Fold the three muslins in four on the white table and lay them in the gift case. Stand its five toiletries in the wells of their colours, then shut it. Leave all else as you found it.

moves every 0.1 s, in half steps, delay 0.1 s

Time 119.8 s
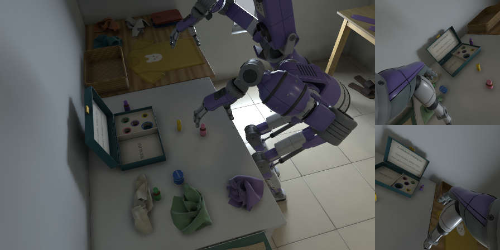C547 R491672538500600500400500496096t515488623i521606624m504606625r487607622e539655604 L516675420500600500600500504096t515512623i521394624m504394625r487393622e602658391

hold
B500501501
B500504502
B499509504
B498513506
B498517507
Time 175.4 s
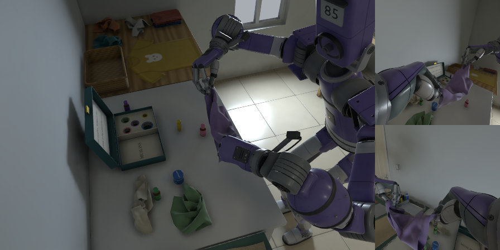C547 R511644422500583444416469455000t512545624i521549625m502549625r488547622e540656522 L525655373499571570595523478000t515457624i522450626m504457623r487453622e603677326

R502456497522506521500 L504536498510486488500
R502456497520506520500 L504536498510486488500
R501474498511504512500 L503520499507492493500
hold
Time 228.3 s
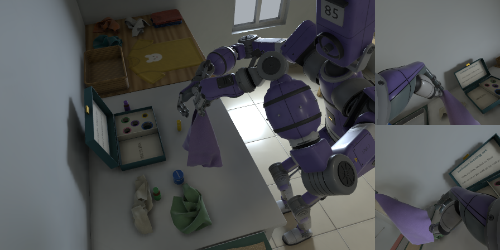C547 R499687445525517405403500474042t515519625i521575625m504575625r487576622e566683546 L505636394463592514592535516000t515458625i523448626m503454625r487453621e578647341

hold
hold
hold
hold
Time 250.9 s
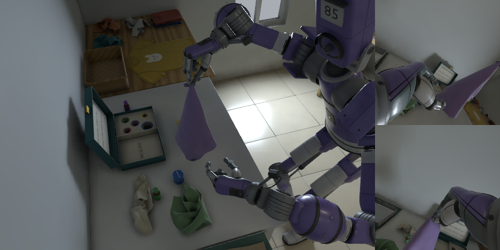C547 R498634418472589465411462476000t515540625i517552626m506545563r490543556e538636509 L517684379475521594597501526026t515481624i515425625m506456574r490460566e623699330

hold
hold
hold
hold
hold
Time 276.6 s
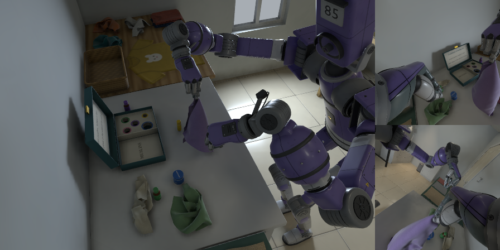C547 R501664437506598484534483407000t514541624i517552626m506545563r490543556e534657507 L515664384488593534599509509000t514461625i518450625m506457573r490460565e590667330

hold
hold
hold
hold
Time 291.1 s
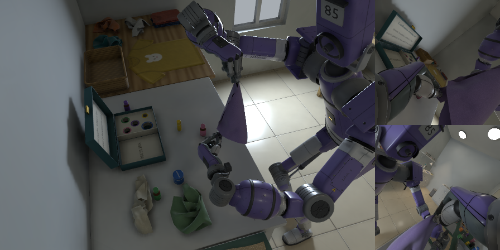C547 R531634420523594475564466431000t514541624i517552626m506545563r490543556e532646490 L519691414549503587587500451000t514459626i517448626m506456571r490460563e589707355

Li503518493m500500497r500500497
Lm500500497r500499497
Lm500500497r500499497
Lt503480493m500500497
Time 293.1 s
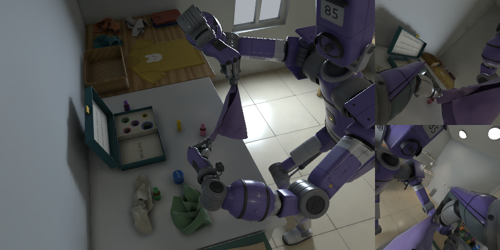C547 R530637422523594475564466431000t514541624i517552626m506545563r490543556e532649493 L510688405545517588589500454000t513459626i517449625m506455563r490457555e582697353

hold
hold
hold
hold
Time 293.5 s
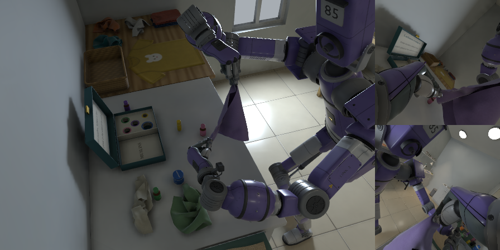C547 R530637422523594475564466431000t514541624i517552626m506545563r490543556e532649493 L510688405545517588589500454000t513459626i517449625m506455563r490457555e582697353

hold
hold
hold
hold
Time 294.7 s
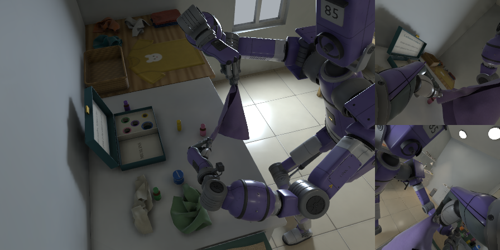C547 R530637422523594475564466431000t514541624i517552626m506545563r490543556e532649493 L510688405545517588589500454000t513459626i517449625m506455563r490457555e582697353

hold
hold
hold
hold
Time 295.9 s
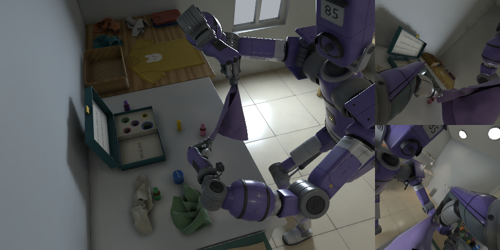C547 R530637422523594475564466431000t514541624i517552626m506545563r490543556e532649493 L510688405545517588589500454000t513459626i517449625m506455563r490457555e582697353

R492514512502504501500 L493492481490494505500
R483528522503510502500 L488486464478488512500
R478532526505512503500 L487484461474486514500
R477532525505512503500 L489484462474488511500
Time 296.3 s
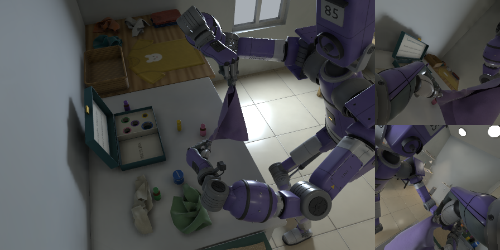C547 R529640424522594475562467429000t514541624i517552626m506545563r490543556e532651496 L509687402540526588591500458000t513459626i517449625m506455563r490457555e583695350

R478530524505510503500 L492480464474488511500
R479528522505510503500 L495480468475486513500
R478526519505512503500 L497480472475486513500
R476528518505512503500 L500480474474488511500
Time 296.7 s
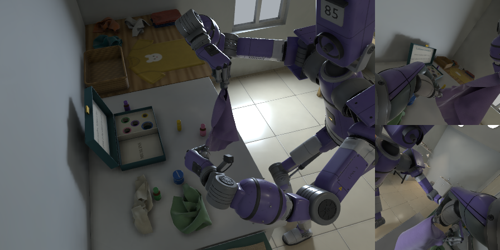C547 R524647430517596477556471422000t514541624i517552626m506545563r490543556e533655502 L506684394528546584594502467000t513459626i517449625m506455563r490457555e585689344

R475526517505512503500 L502478478474488511500e515472469
R474524514502512504500e505504522 L503476481474486511500
R475522513502510504500 L505476484475484510500
R475522513503510502500 L508476488474484507500
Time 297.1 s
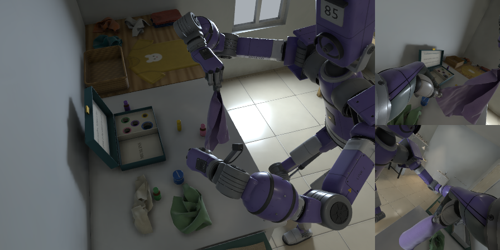C547 R518653433513597478549475417000t514541624i517552626m506545563r490543556e534657506 L506680388515564575597505476000t513459626i517449625m506455563r490457555e588684338

R472522510504510500500 L511474490473484504500
R470522509503510502500 L513472491473482504500
R471520508503510502500 L516470494475480503500
R472518506503508502500 L518470495475482503500
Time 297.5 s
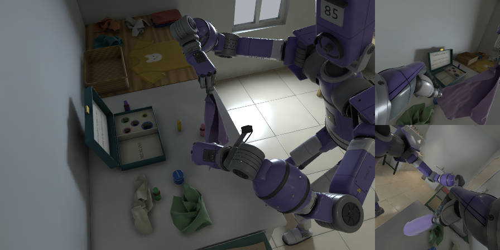C547 R512658436510597480543478413000t514541624i517552626m506545563r490543556e535658508 L508674385503579562599505488000t513459626i517449625m506455563r490457555e591678333

R468518505503510502500 L521468497473482504500
R466516504503510502500 L522466500473482504500
R467516503503510502500 L524466504475482503500
R471514500503508502500 L526468505476484504500
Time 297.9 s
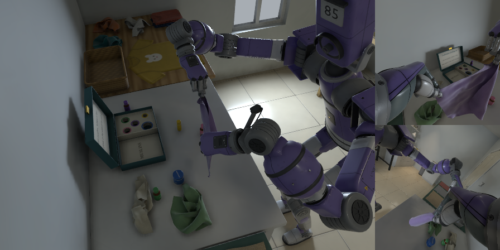C547 R505662437508598482537480409000t514541624i517552626m506545563r490543556e534658508 L512668384493589545600507501000t513459626i517449625m506455563r490457555e592671330

R483508501503504502500 L517480504484490502500
R496502500502502501500
hold
hold
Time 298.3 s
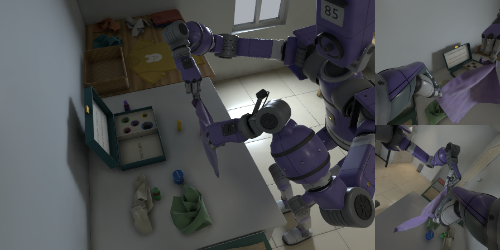C547 R501664437506598483534482408000t514541624i517552626m506545563r490543556e534658507 L515664384488594533599509509000t513459626i517449625m506455563r490457555e591666330

R499500502
hold
hold
hold
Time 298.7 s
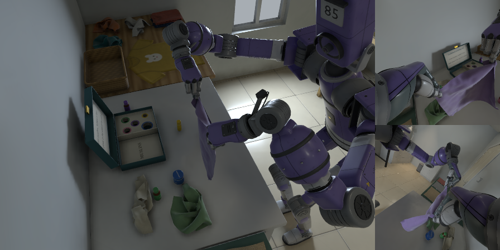C547 R501664437506598483533482407000t514541624i517552626m506545563r490543556e534658507 L515664384489594533599509508000t513459626i517449625m506455563r490457555e591666330

hold
hold
hold
hold
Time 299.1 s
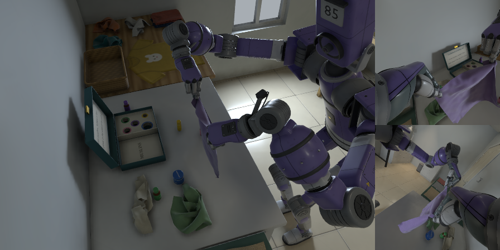C547 R501664437506598483533482407000t514541624i517552626m506545563r490543556e534658507 L515664384489594533599509508000t513459626i517449625m506455563r490457555e591666330

hold
hold
hold
hold
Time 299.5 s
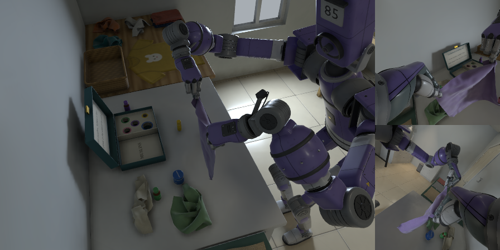C547 R501664437506598483533482407000t514541624i517552626m506545563r490543556e534658507 L515664384489594533599509508000t513459626i517449625m506455563r490457555e591666330

hold
hold
hold
hold
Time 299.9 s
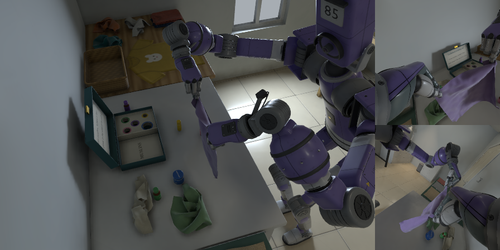C547 R501664437506598483533482407000t514541624i517552626m506545563r490543556e534658507 L515664384489594533599509508000t513459626i517449625m506455563r490457555e591666330

hold
hold
hold
hold
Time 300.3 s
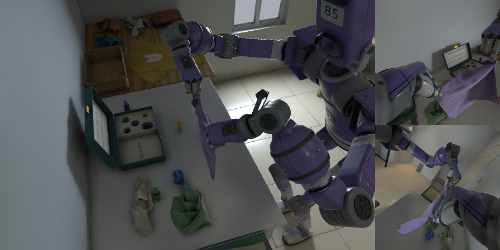C547 R501664437506598483533482407000t514541624i517552626m506545563r490543556e534658507 L515664384489594533599509508000t513459626i517449625m506455563r490457555e591666330

hold
hold
hold
hold
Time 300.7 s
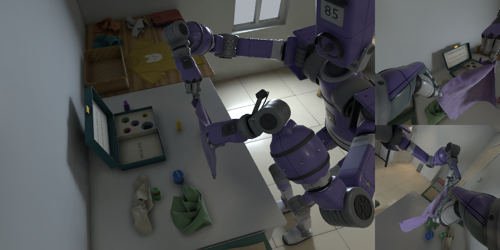C547 R501664437506598483534482407000t514541624i517552626m506545563r490543556e534658507 L515664384489594533599509508000t513459626i517449625m506455563r490457555e591666330

hold
hold
hold
hold
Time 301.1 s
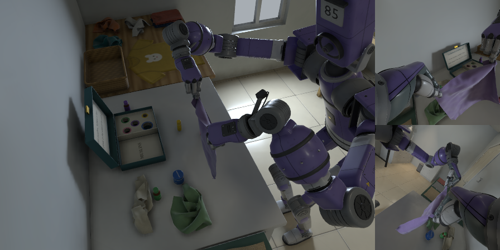C547 R501664437506598483534482407000t514541624i517552626m506545563r490543556e534658507 L515664384489594533599509508000t513459626i517449625m506455563r490457555e591666330

hold
hold
hold
hold
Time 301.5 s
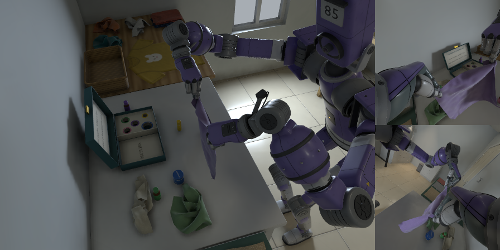C547 R501664437506598483533482407000t514541624i517552626m506545563r490543556e534658507 L515664384489594533599509508000t513459626i517449625m506455563r490457555e591666330

hold
hold
hold
hold
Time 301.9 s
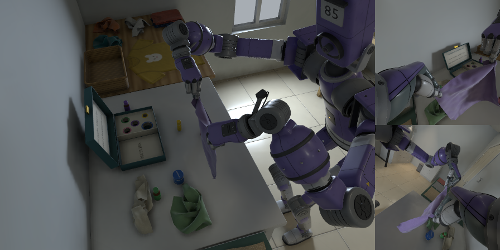C547 R501664437506598483534482407000t514541624i517552626m506545563r490543556e534658507 L515664384489594533599509508000t513459626i517449625m506455563r490457555e591666330

hold
hold
hold
hold
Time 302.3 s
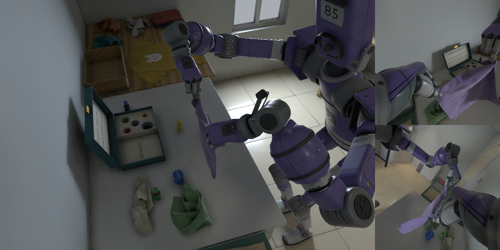C547 R501664437506598483534482407000t514541624i517552626m506545563r490543556e534658507 L515664384489594533599509508000t513459626i517449625m506455563r490457555e591666330

hold
hold
hold
hold
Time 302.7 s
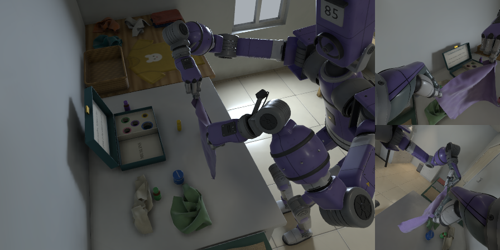C547 R501664437506598483534482407000t514541624i517552626m506545563r490543556e534658507 L515664384489594533599509508000t513459626i517449625m506455563r490457555e591666330

hold
hold
hold
hold
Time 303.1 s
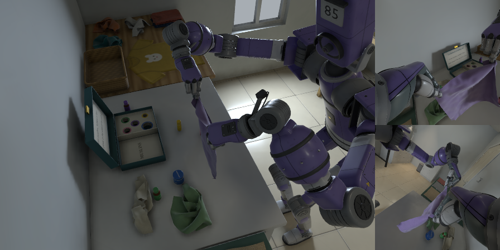C547 R501664437506598483534482407000t514541624i517552626m506545563r490543556e534658507 L515664384489594533599509508000t513459626i517449625m506455563r490457555e591666330

hold
R500502500496498509500 L498504499
R500506500491496518500 L497508498
R499508502490494520500 L497508498
R499508502489494521500e509512527 L497508498
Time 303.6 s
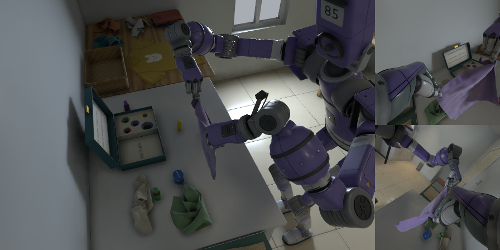C547 R500664437499598480536482409000t514541624i517552626m506545563r490543556e535660509 L515665384489594534599509508000t513459626i517449625m506455563r490457555e591666330

R500506500489494521500 L497508498
R499508502490494522500 L497508498
R499508502491494521500 L497510498
R497508501490496520500 L495510497
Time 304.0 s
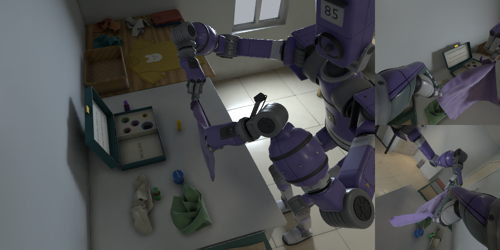C547 R500666437485595472543481412000t514541624i517552626m506545563r490543556e537663514 L514666384489594533599509508000t513459626i517449625m506455563r490457555e591667330

R497508501489496521500 L495508497
R499508502489494521500 L497508498
R499510502489494521500 L497508498
R499510502490494522500 L497508498
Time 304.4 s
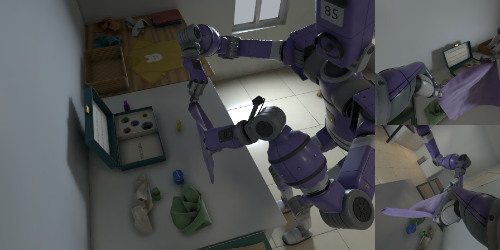C547 R499667437471589464550482415000t514541624i517552626m506545563r490543556e539667519 L513668383489594534599509508000t513459626i517449625m506455563r490457555e591669330

R499510502490494522500 L497508498
R499508502490494520500 L497508498
R497508501490494520500 L497510498
R497508501490496520500 L497508498
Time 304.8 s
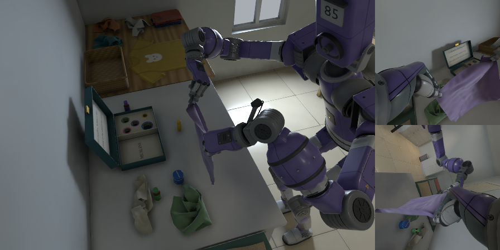C547 R498669437459580456556484419000t514541624i517552626m506545563r490543556e542672523 L512670383489594534599509508000t513459626i517449625m506455563r490457555e592669330

R499506502494498513500 L498504499
hold
hold
hold
